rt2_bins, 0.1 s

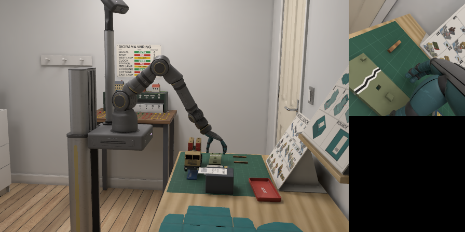R 527 39 45, 0 0 -100, 100 -2 0, 72, tips 13 -3 105, 18 82 105, 4 82 106. Base. Camera 529 -1930 566, -11 98 -17, 99 11 1

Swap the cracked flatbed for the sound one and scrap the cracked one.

0 128 128 122 128 128 128 31 128 129 128 128 127 128 128 127 128 128 128 128
